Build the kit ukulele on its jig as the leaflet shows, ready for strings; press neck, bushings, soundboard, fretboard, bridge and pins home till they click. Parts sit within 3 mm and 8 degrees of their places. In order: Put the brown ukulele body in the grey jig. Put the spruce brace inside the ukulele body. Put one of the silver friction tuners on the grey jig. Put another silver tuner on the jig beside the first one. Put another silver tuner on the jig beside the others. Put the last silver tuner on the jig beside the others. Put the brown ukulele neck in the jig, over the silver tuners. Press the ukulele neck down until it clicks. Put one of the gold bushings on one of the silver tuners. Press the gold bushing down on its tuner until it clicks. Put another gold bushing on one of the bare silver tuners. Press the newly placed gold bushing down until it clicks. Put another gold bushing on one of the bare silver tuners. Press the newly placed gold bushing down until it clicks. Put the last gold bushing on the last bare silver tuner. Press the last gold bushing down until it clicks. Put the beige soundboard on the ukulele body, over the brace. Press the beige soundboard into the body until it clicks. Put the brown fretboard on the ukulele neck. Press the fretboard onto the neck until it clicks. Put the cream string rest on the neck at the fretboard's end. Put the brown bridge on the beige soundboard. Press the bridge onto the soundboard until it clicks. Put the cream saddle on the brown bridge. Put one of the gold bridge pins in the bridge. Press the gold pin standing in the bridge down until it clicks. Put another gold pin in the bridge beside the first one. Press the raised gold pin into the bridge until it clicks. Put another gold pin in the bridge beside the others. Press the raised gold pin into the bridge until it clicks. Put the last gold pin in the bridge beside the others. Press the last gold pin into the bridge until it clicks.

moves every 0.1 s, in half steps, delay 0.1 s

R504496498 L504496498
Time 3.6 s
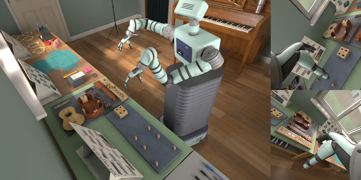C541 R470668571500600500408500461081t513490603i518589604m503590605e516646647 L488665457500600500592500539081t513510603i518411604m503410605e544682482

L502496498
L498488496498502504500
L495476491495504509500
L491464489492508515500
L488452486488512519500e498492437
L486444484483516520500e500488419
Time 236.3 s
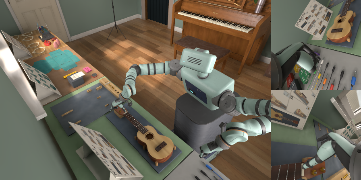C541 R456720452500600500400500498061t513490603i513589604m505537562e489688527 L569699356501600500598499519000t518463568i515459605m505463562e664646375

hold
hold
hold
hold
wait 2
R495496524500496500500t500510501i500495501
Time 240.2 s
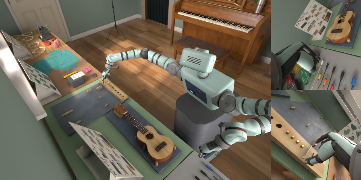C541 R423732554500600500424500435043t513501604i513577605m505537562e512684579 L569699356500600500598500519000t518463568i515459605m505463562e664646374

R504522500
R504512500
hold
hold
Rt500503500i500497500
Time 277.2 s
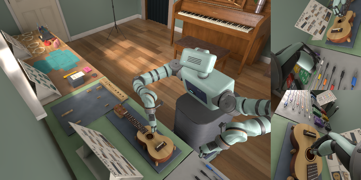C541 R515718407500600501505501400002t513532605i520546606m505548606e494697500 L569699356501600500598499519000t518463568i515459605m505463562e664646374

R550498417498490500500
R540504436496492500500
R527506457496494500500
R513504479
hold
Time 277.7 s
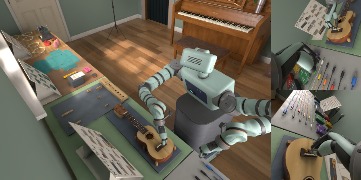C541 R526720389500600501513501401002t513532605i520546606m505548606e505696480 L569699356500600500598500519000t518463568i515459605m505463562e664646374

Rt499506498i500498499m500496498
hold
Rm500495498
Rt500507498
R498498504
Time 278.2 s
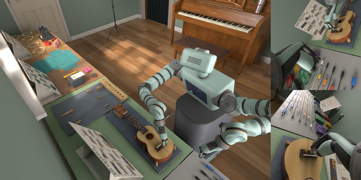C541 R526720389500600500513500401002t512532605i520546605m506548606e505697480 L569699356500600500598500519000t518463568i515459605m505463562e664646374

hold
R498496504
R500496504
hold
Rt501507498
R502498502498500504500
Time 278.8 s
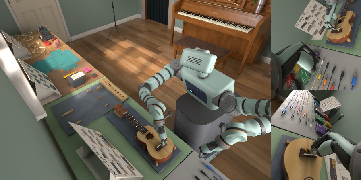C541 R526720389500600500513500401002t513532605i520546605m506548606e505697480 L569699356500600500598500519000t518463568i515459605m505463562e664646374

R503498504495500509500
R503498504497500510500
R502502504497500506500
R500506502498500504500
R502508502
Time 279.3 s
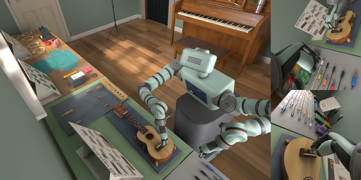C541 R526721389494600497513498401002t513532605i520546605m506548606e504697481 L569699356500600500598500519000t518463568i515459605m505463562e664646374

R502506502
R502506504
R502508504
R500506502
R500504502t500508498
